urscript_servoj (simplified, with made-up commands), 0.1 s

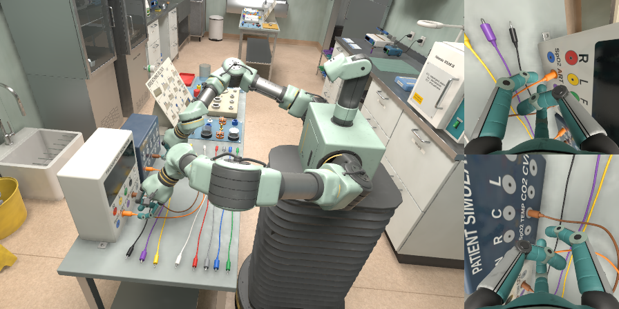R joints 109 16 -118 93 -133 88 81, 631 -112 945, 51 -23 -83, -74 36 -56, 24, tips 0 28 103, 14 8 146, -14 8 146. L joints 114 31 -126 103 -134 71 81, 632 203 947, 58 13 -80, 76 28 59, 24, tips 0 -29 103, 13 -7 147, -13 -8 146. Torso joints 308. Base. Camera 357 798 1614, 0 -82 -58, -100 -6 7
right: servoj([1.9065, 0.2760, -2.0525, 1.6155, -2.3169, 1.5286, 1.4117])
right: rq_move(212)
right: set_thumb([0.000, 0.028, 0.103])
right: set_index([0.014, 0.008, 0.146])
right: set_middle([-0.014, 0.008, 0.146])
left: servoj([1.9948, 0.5396, -2.1916, 1.8016, -2.3457, 1.2463, 1.4055])
left: rq_move(213)
left: set_thumb([0.000, -0.029, 0.103])
left: set_index([0.013, -0.007, 0.147])
left: set_middle([-0.013, -0.008, 0.146])
set_torso([0.308])
set_base([0.000, 0.000, 0.0000])

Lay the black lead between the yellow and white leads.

right: servoj([1.9060, 0.2894, -2.0474, 1.4880, -2.2065, 1.6407, 1.4243])
right: set_thumb([0.000, 0.029, 0.102])
left: servoj([1.9940, 0.5095, -2.1693, 1.7095, -2.2347, 1.3496, 1.4394])
left: set_index([0.014, -0.007, 0.147])
set_base([0.000, 0.000, 0.0001])
